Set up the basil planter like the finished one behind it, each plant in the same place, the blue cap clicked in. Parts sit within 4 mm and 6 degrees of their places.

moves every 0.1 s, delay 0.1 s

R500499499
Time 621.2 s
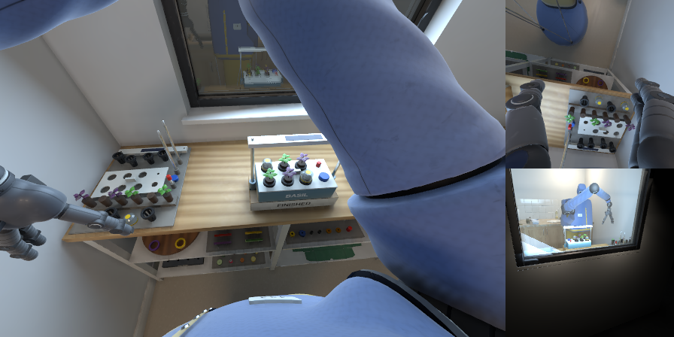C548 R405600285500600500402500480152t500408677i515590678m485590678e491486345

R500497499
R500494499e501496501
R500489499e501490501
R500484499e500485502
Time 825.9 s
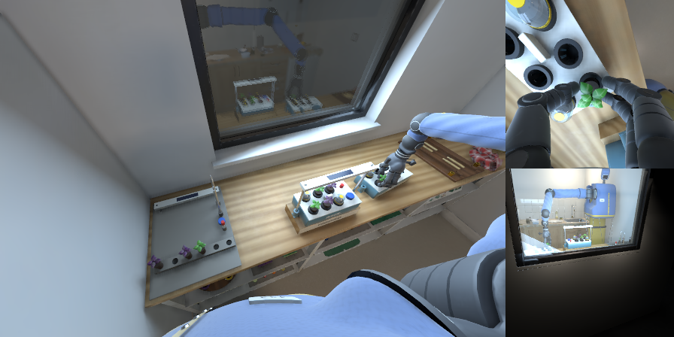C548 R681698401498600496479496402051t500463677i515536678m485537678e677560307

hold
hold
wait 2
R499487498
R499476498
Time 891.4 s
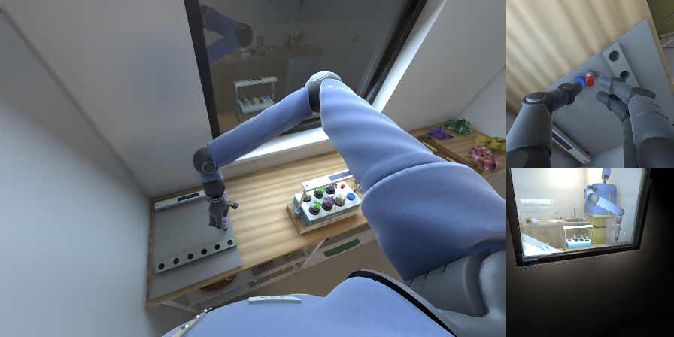C548 R465694343500600500467500405024t500476677i515523678m485523678e555566382

hold
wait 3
R500500500
hold
hold
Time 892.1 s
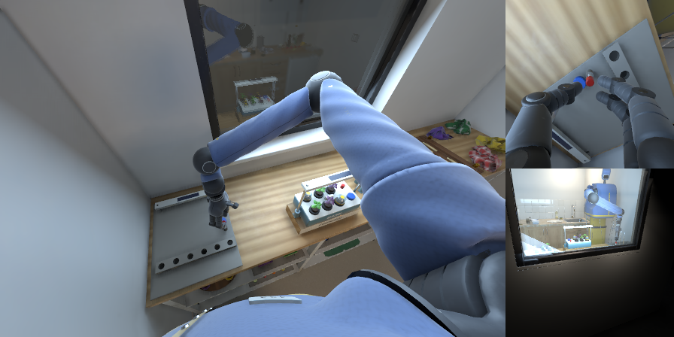C548 R466694343500600500467500406024t500476677i515523678m485523678e555566382

hold
hold
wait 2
R499507499
R499514499
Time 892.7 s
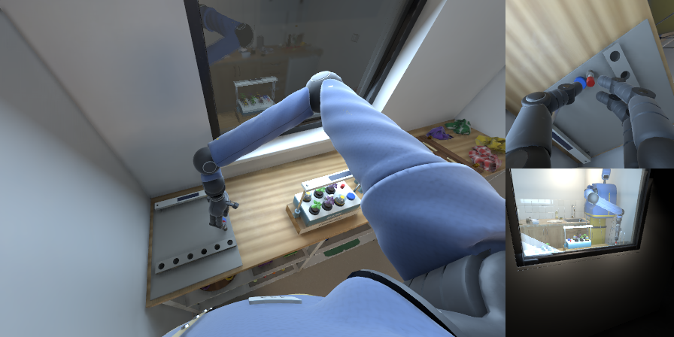C548 R465696343500600500467500406024t500476677i515523678m485523678e555567382

R499516498
R498513499t500504500i500495500m500496500
R498510498t500505500m500495500
R499507498i500494500m500495500
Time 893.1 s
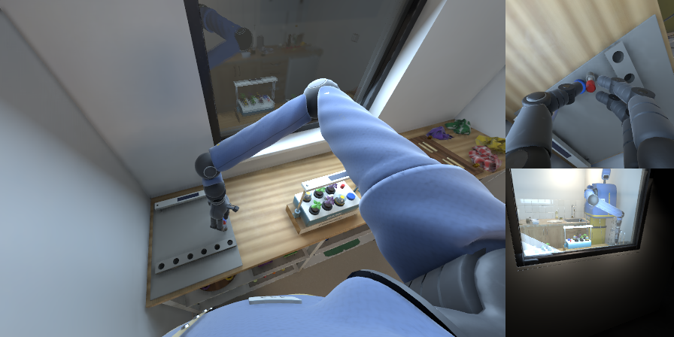C548 R465702343500600499467500406019t500479677i515520678m485520678e554572381

Rt500505500i500494500m500495500
R500500499t500505500i500494500m500495500
Rt500505500i500494500m500495500
Rt500505500i500494500m500495500
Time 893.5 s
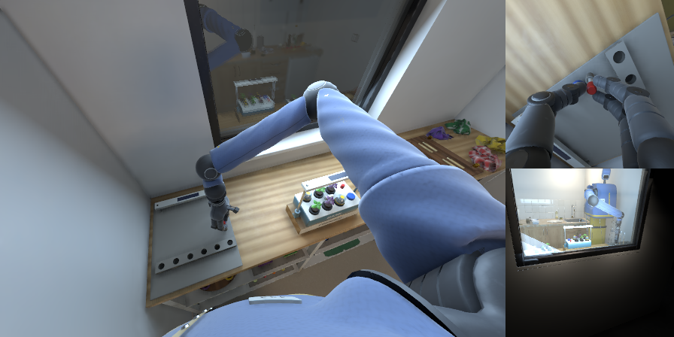C548 R465703343500600500467500406008t500484677i515514679m485515678e554572381

R499499499t500501500i500499500m500499500
Rt500504498i500497498m500497498
R499498499t500507496i500494496m500495497
R499493499t500510495i500492496m500492496
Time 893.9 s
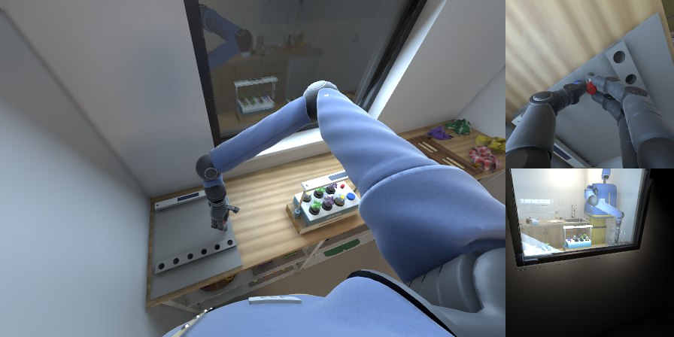C548 R465703343500600500467500406005t500485676i515512678m485513678e554572381

R499486499t500509496m500494498
R499482498
R499480499
R501479502t500508497e504483501
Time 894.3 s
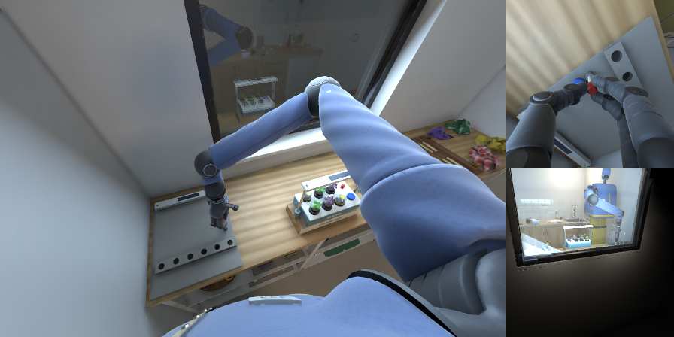C548 R465696343500600500467500406004t500486676i515512678m485513677e555568382

R502478507500499500500
R505475514500497500500
R509474521500494499500
R512476531500490499500
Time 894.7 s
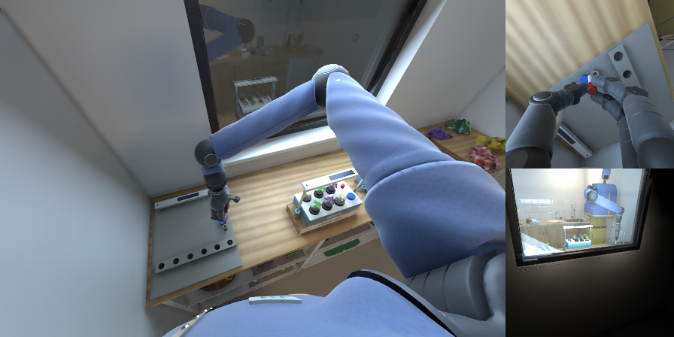C548 R468686349500600500472500404004t500486676i515512678m485513677e560558382

R514481538500486500500
R516487541500485500500e529482498
R516490540500485500500e524486497
R514492533500487500500e519488497
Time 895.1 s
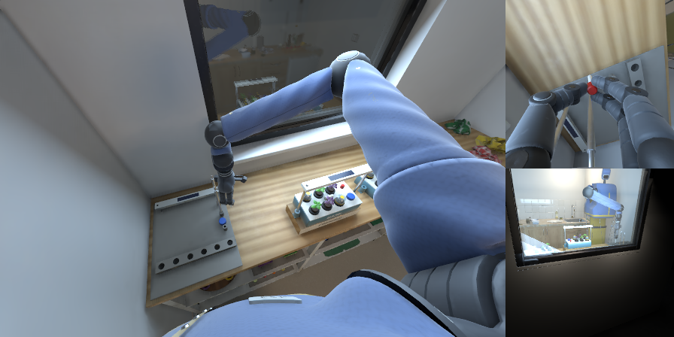C548 R475680367500600499493499400004t500486676i515512678m485513677e571551381

R512494525500490500500
R509494518501493500500
R506497510501496500500
R502498504501498500500
